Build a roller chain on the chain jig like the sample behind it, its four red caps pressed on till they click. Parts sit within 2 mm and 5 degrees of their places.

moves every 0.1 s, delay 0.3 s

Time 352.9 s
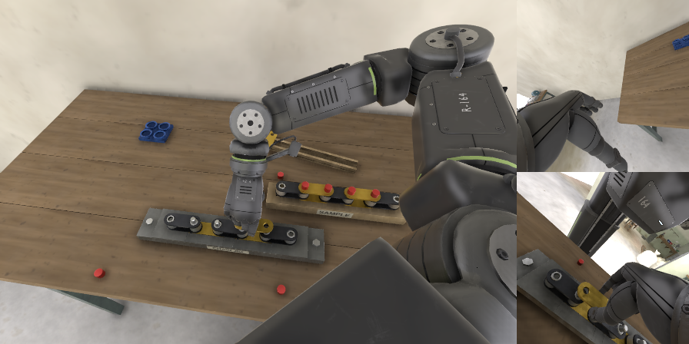C551 R501611307501600500487500401015t513519605i512555606m506538553r492535548l482534543e571547337 L362554266500600500554500416081t513510603i518411604m503410605r489410602l476412586e387538178 E467551

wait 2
R501500500500499499500
R500501499
R500505499499499498500
R501508499
R501511500
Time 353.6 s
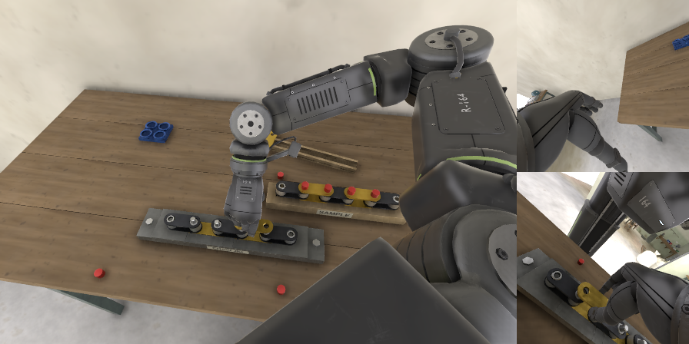C551 R501611307501600500487500401015t513519605i512555606m506538553r492535548l482534543e571547337 L362554266500600500554500416081t513510603i518411604m503410605r489410602l476412586e387538178 E467551

R501511499
R501508499
hold
hold
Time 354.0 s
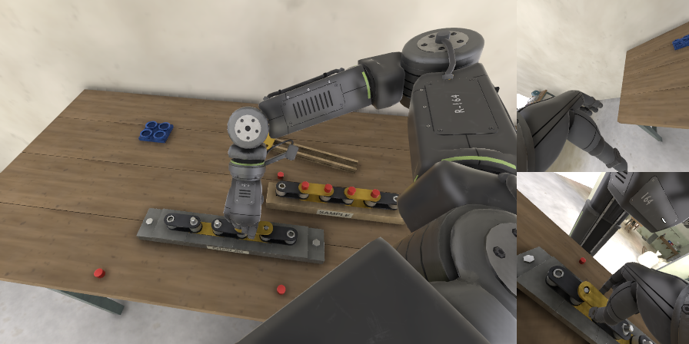C551 R500614307502600499488500401015t513519605i512555606m506538553r492535548l482534543e569548337 L362554266500600500554500416081t513510603i518411604m503410605r489410602l476412586e387538178 E467551

R501500500
hold
Rt500508498i501492498r500501499
R501501499t500503500i500497500r500501500
Rt500499500i500501500r500499500
Rt500499500i500501500r500499500
R501500500t500498500i500502500
R501498500t500498500i500502500
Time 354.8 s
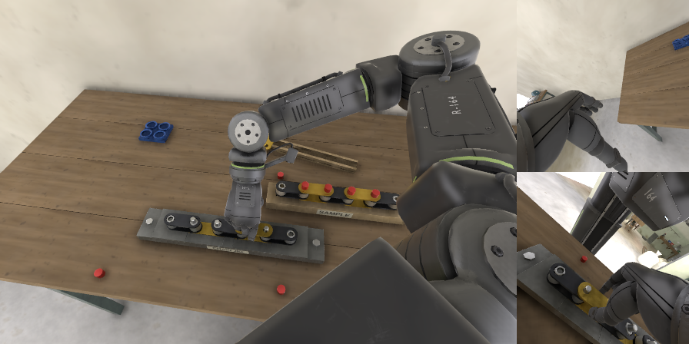C551 R500616307502600499488500401016t513518605i512556606m506538553r492535548l482534543e569549338 L362554266500600500554500416081t513510603i518411604m503410605r489410602l476412586e387538178 E467551

R501497500t500495500i500507500m500500501r500500501l500500501
R501492500i500508499m500499505r500500503l500500502
R501486502t500498499i500506499m500500505r500499503l500499502
R503482513501504501500m500500505r500500505l500499505
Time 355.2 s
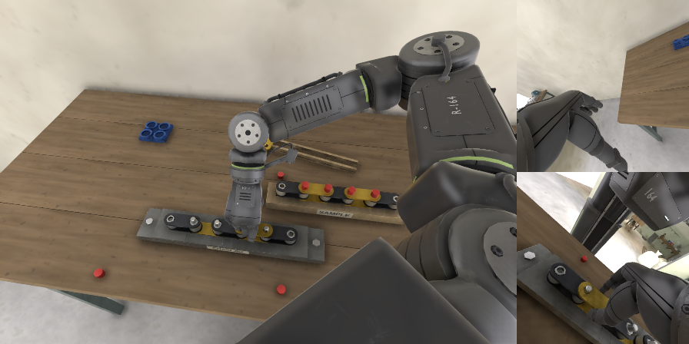C551 R501616307502600499488500401020t513516605i512558606m506538553r492534548l482534543e569549338 L362554266500600500554500416081t513510603i518411604m503410605r489410602l476412586e387538178 E467551

R504482526501509501500t500501500m500500505e516491494
R506485537500519500500e523493491
R507488543500528500500i500499500r500500502e525496489
R508492546500533500500
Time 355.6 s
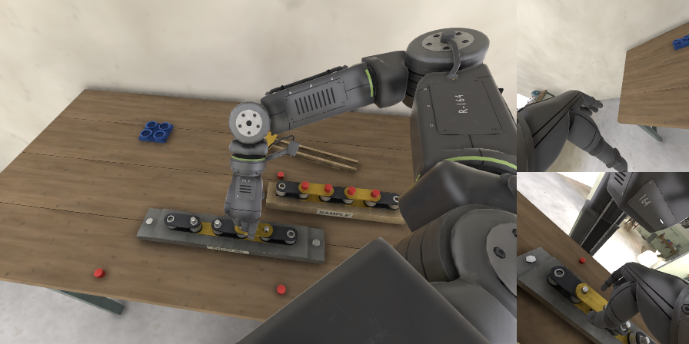C551 R501610311502600500484500401025t513513604i512565605m506537560r492534553l482533548e572547336 L362554266500600500554500416081t513510603i518411604m503410605r489410602l476412586e387538178 E467551

R508494546500535500500l501500501
R508497546501536500500
R507497545501537501500m499500501
R508498545501536501500
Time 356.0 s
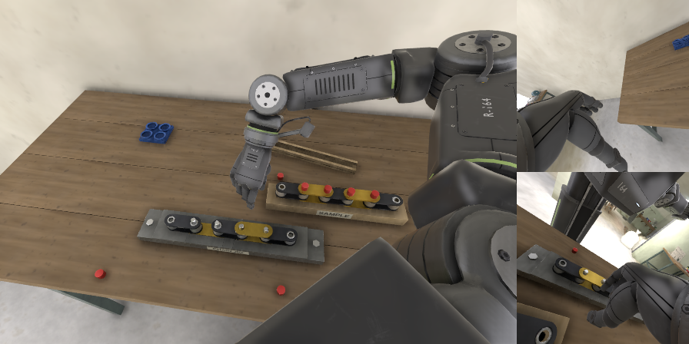C551 R503608326502600499451500413025t513514605i512564605m506537562r492534555l482533550e581547332 L362555266500600500554500416081t513510603i518411604m503410605r489410602l476412586e387538177 E467551

R508499545501536500500
R508500545501536500500
R507501545501536500500
R507502545501536500500
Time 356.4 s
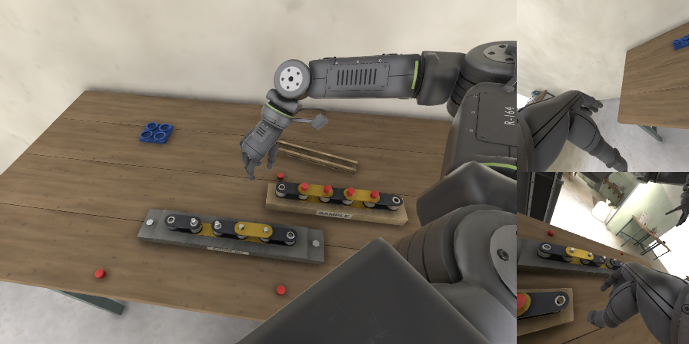C551 R505608342501600499418500442025t513514605i512564605m505537562r492534555l483533550e588548328 L362555266500600500554500416081t513510603i518411604m503410605r489410602l476412586e387538177 E467551

R507504545501536500500e503497497 Le500499502
R506506545501536500500
R506509544502536500500
R506514543502535500500
